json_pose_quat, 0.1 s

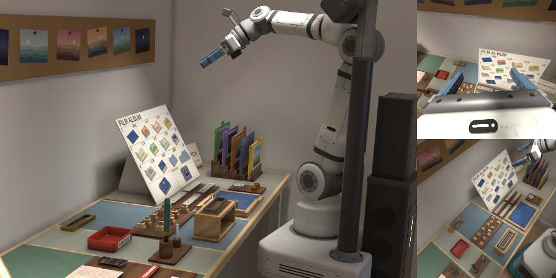R 469 2 455, 69 39 -61, 50 -86 2, 110. Camera -505 1648 581, 49 -85 -19, -86 -51 4
{"arm": {"position": [0.469, 0.002, 0.455], "rotation": [0.106, -0.864, -0.237, -0.431], "gripper": 0.110}}

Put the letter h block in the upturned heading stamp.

{"arm": {"gripper": 0.070}}
